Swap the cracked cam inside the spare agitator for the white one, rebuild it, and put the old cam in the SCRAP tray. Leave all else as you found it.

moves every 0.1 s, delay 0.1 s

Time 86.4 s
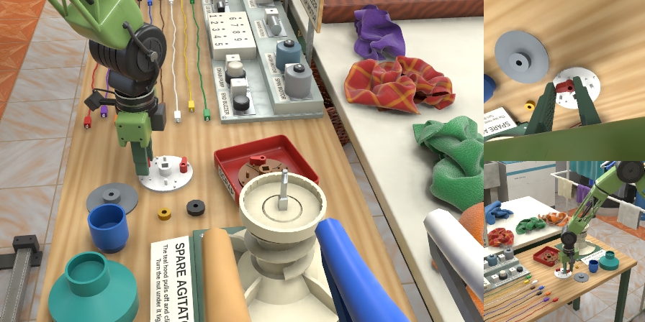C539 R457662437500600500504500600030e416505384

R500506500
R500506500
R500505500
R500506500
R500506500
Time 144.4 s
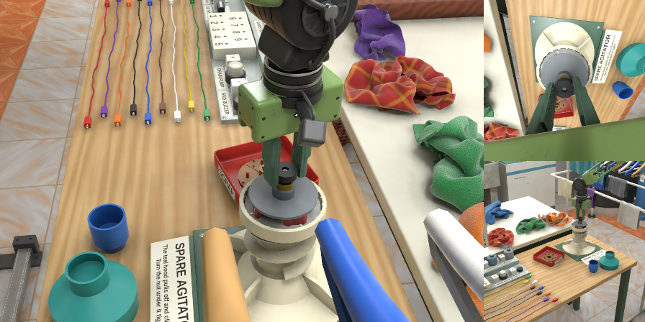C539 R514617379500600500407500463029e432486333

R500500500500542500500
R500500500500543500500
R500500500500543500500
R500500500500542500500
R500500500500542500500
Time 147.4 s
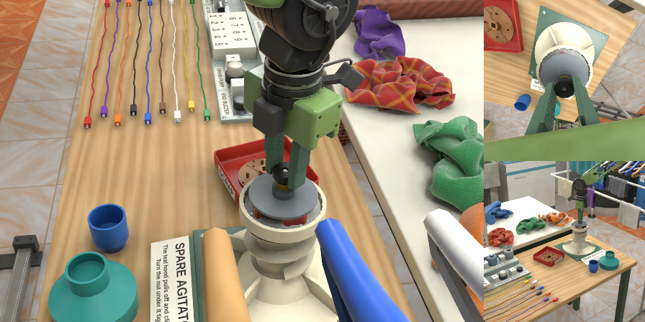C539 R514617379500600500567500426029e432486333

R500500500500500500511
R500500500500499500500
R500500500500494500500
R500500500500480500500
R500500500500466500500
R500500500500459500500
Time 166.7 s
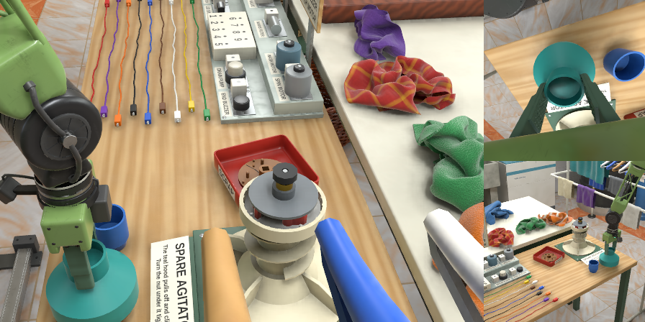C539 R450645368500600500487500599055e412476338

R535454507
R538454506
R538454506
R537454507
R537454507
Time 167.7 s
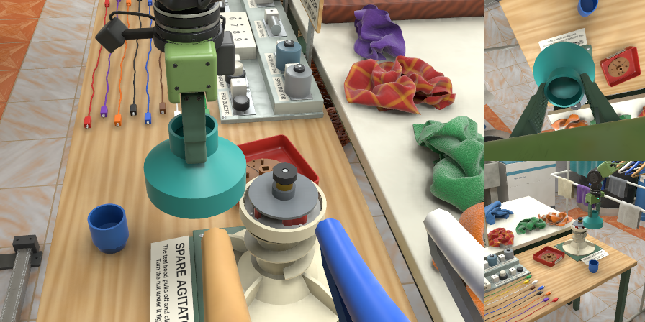C539 R489597374500600500487500599055e407470324

R555498510
R545517508
R530530506
R514530502
R505524501
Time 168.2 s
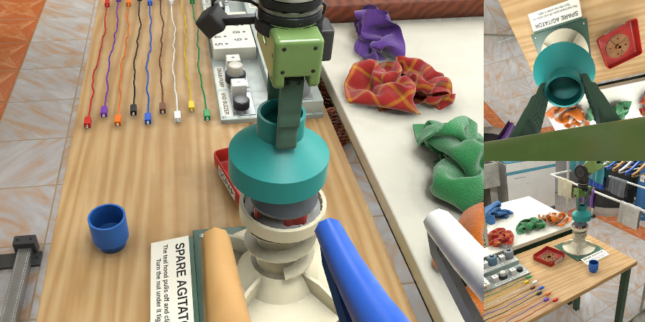C539 R513599378500600500487500599055e424480329

R500512500
hold
R499500500
hold
hold
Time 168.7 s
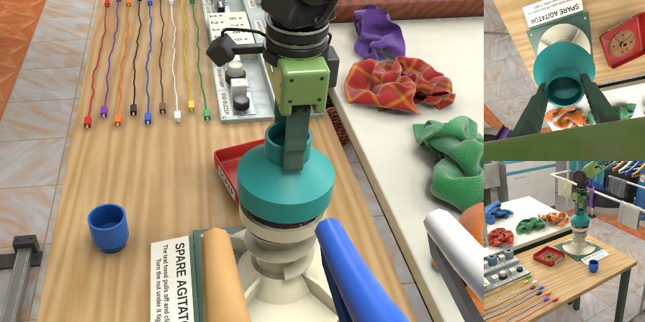C539 R514605379500600500487500599055e428482331

hold
R500506500
R501512500
R501513500
R500511499
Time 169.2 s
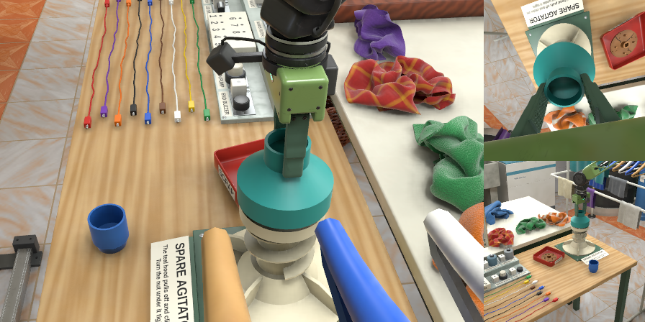C539 R515609379500600500487500599055e429483332

R499510500
R500510500
R500509500
R500512500
R500516500
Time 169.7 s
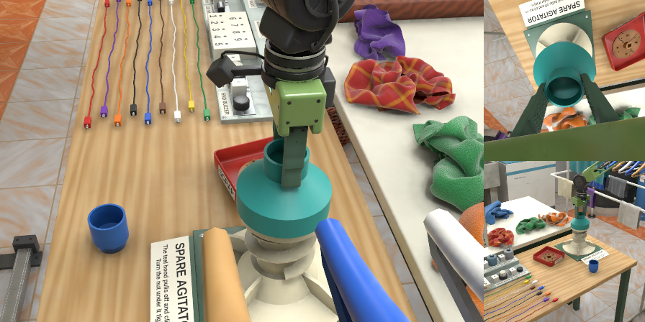C539 R514612379500600500487500599055e430484332

R500519500
R500519500
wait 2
R500514500
R500508500
R500503500
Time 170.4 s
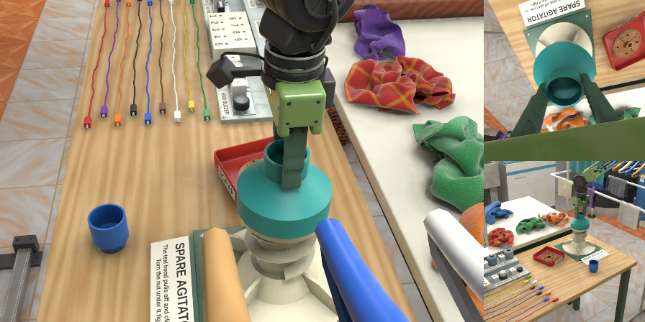C539 R514612379501600500487500599055e430484332

R500498500
hold
hold
R500498500
hold
R500500500
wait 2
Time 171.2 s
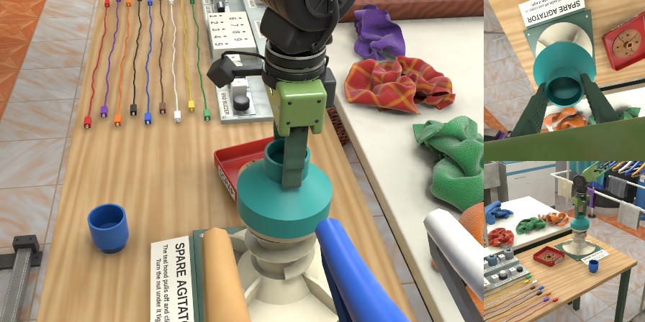C539 R514612379500600500487500599055e430484332

hold
R500499500500500500517
hold
hold
R500501500
R500500500
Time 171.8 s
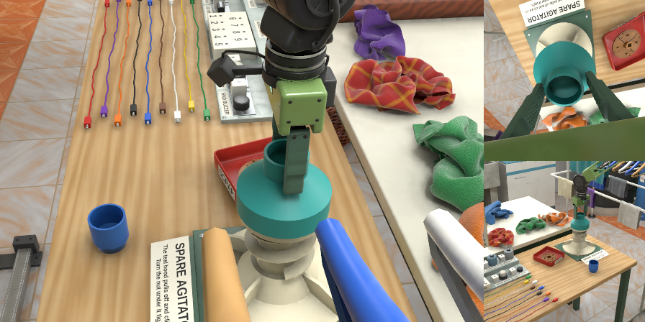C539 R515611379500600500487500599072e430484332

R500492500
R499482500
R496470501
R491465503
R476479507
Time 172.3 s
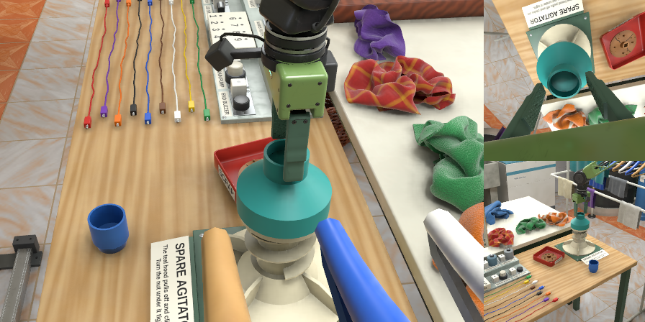C539 R514602379500600500487500599072e425480330

R459503511
R452521514
R452528514
R455533513
R456535512
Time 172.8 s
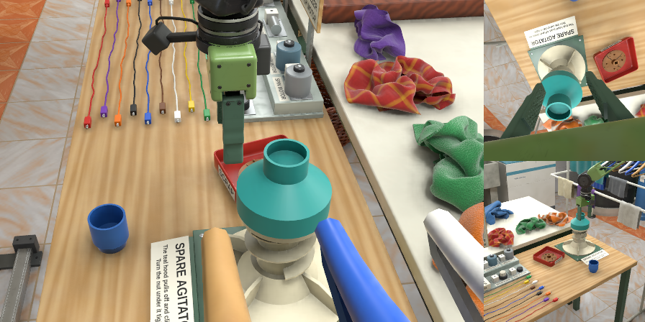C539 R494606385500600500487500599072e415476333

R456535512
R456535513
R456535513
R456535512
R456535512
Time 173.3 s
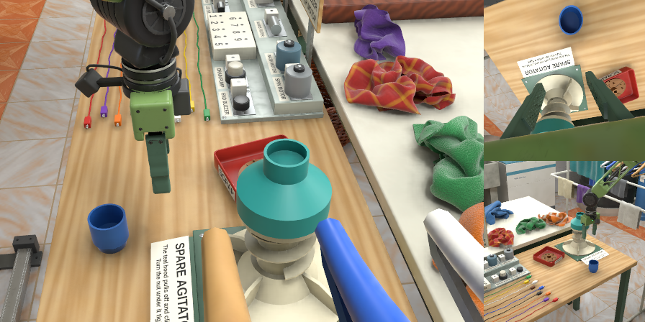C539 R471625391500600500487500599072e410477341

R456535512500500501503
R462535511
R470534509
R482530505
R493524502
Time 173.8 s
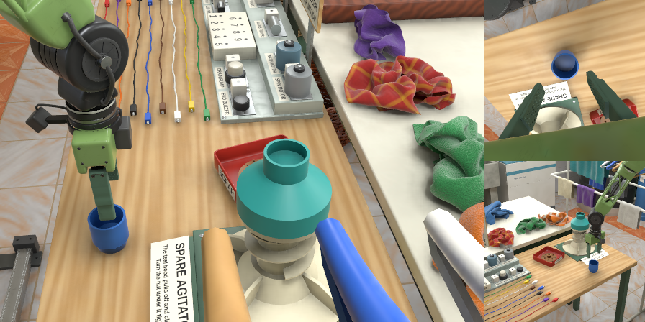C539 R450644398500600500487500599075e409482354

R499514500
hold
hold
hold
R501508500
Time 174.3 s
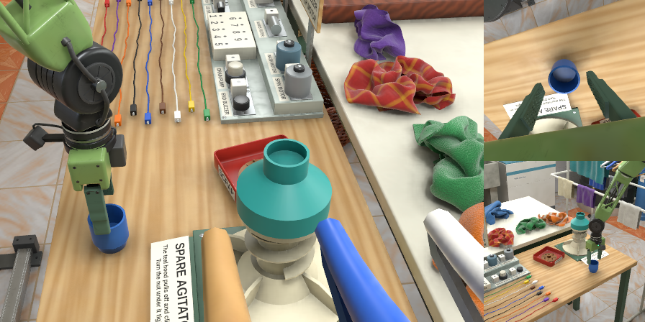C539 R448650398500600500487500599075e411485358

R501516499
R501521500
R500520500
R500517500
R500514500
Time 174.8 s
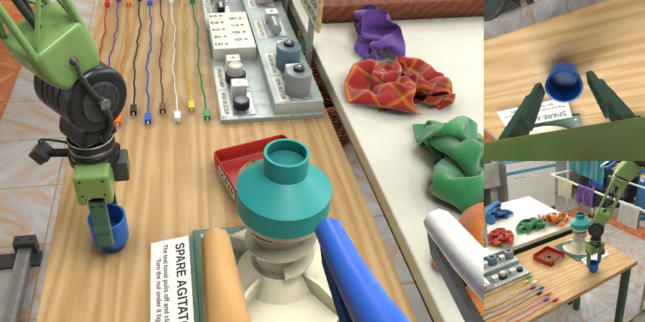C539 R449658398500600500487500599075e416490363

R500507500
hold
hold
R500500500500500500479
hold
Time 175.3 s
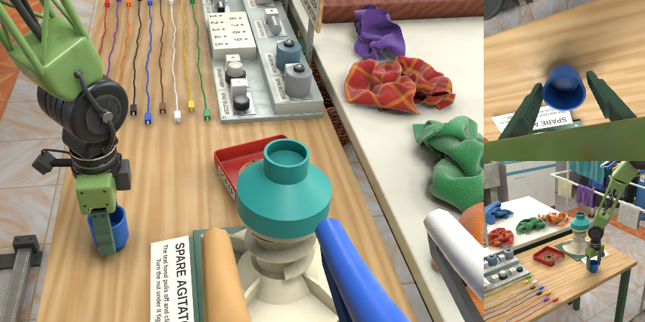C539 R449661398500600500487500599075e418492365

hold
hold
hold
hold
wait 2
R500489500
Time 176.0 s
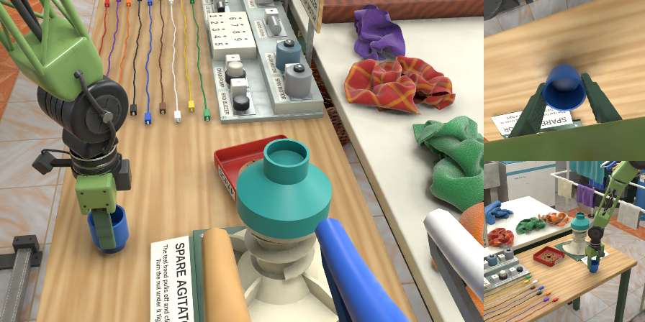C539 R449662398500600500487500599057e418492365

R502477499
R511465496
R522460494
R531455492
R535454490
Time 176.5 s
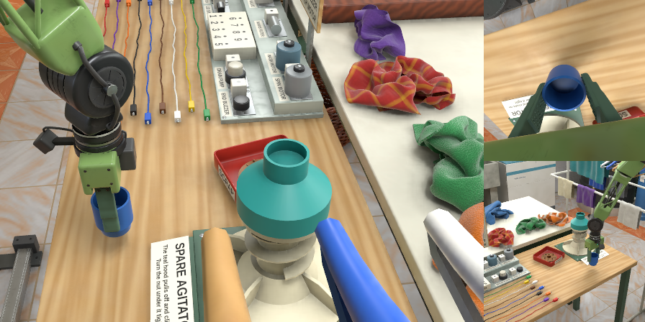C539 R455646396499600500487500599057e412482352

R538455489
R538455489
R538455489
R538455489
R538455489
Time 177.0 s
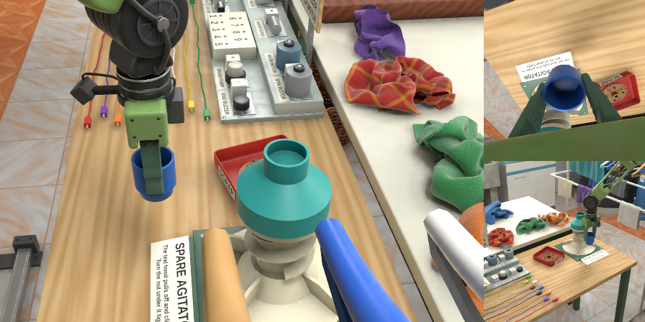C539 R473624391499600500487500599057e411477340

R539455490
R538455490
R539457489
R543463488
R547470487
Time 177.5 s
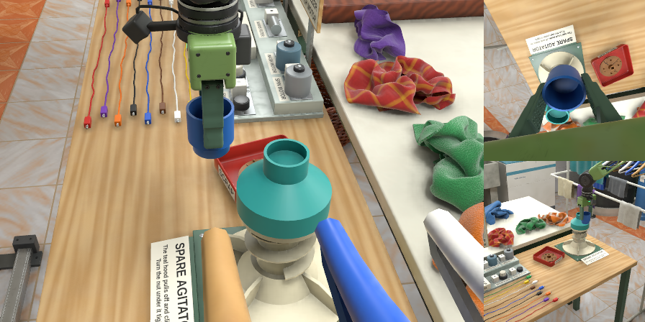C539 R493600385499600500487500599057e413474331

R547485487
R542498488
R526511493500500499500
R509517498
R500511500
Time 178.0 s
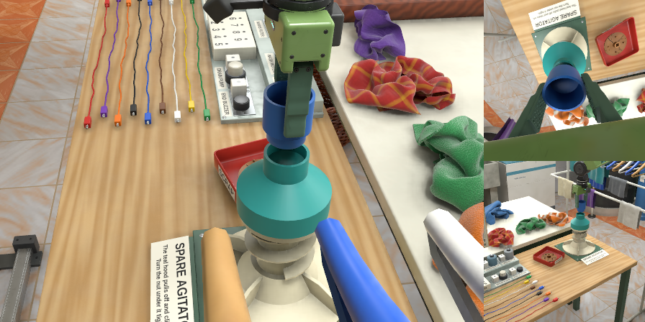C539 R515595378499600500487500599057e424480329

R499505500
hold
hold
hold
R500502500
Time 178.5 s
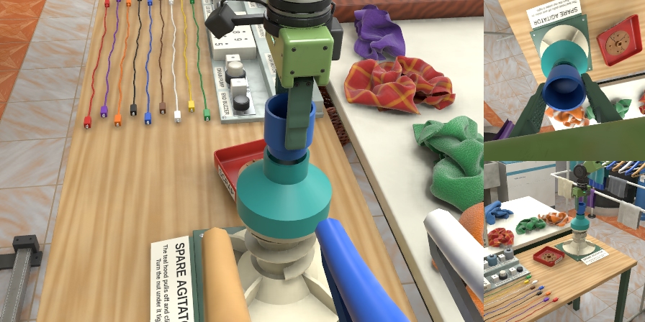C539 R514597378500600500487500599057e425480329

R501504500
R501505500
R500505500
R500505500
R500505500
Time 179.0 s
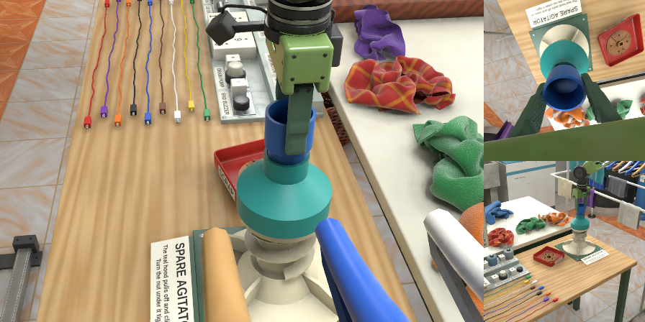C539 R515599379500600500487500599057e426480330

R500505500
R500505500
R500505500
R500505500
hold
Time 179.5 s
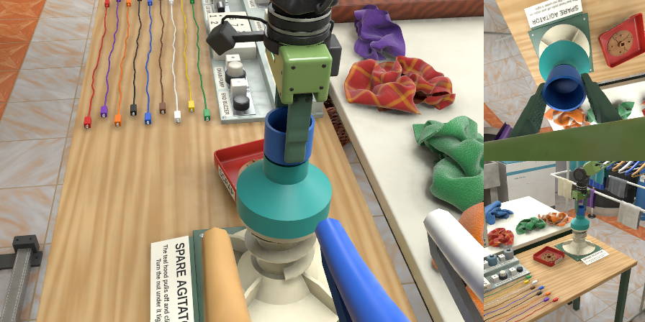C539 R515602378500600500487500599057e426481330

hold
hold
R500501500500500500517
hold
hold
hold
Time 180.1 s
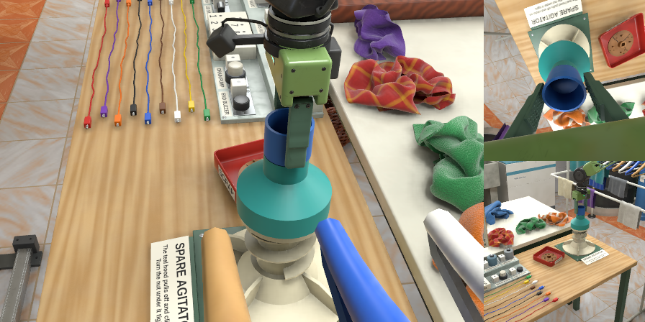C539 R515602378500600500487500599072e427481330

R500497500
R500489500
R499479500
R497468500
R490464499500500500510
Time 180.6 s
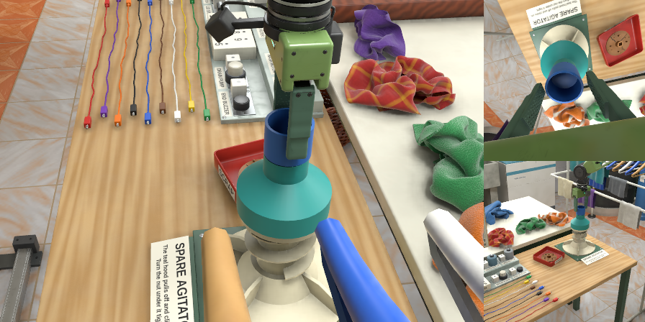C539 R514596378500600500487500599074e425480329

R470473496
R452484493500500500519
R443490492
R444492492500500500507
R447493493
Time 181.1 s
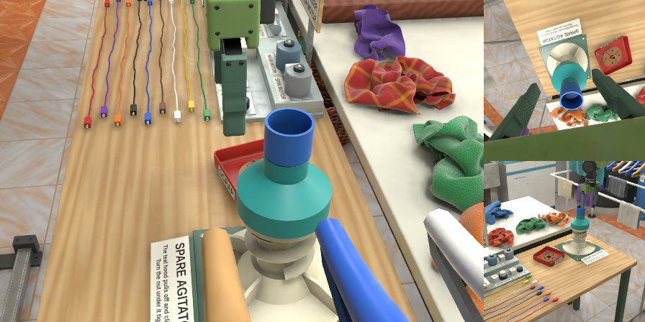C539 R494585376500600500487500599096e408470323

R454493494500500501503
R465494495
R477497496
R489499499
hold
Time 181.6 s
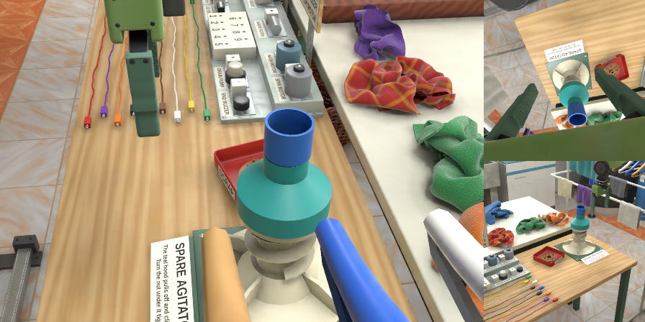C539 R474582373500600500487500599104e391462317

hold
hold
hold
hold
hold
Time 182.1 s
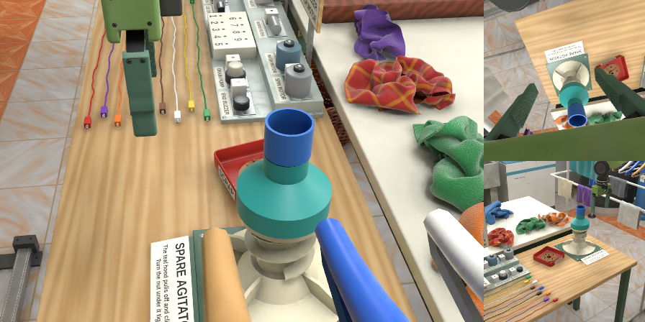C539 R474582374500600500487500599104e391462317

hold
hold
hold
hold
hold
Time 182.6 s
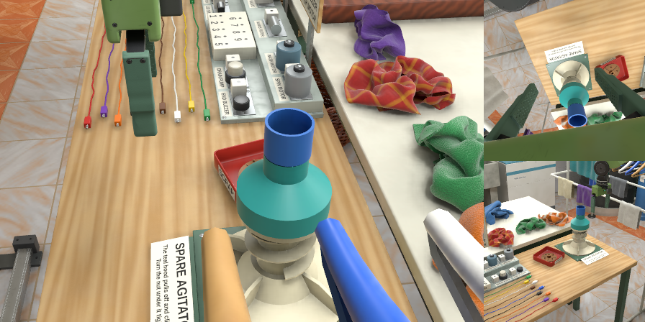C539 R474582374500600500487500599104e391462317

done
